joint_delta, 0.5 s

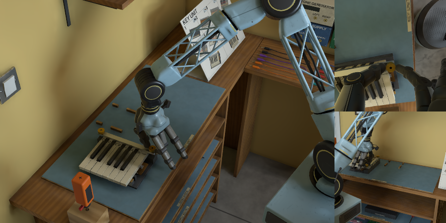R joints 20 41 57 110 -43 54 -123, 627 232 86, 0 0 -100, -100 -1 0, 22, tips 0 -23 175, 30 122 159, 0 23 178, -30 118 163. Torso joints 445. Camera -124 1021 1223, 49 -57 -67, -76 -65 0

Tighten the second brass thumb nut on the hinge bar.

R424440380500604450925483t500507498i500485511m500487495r500489507
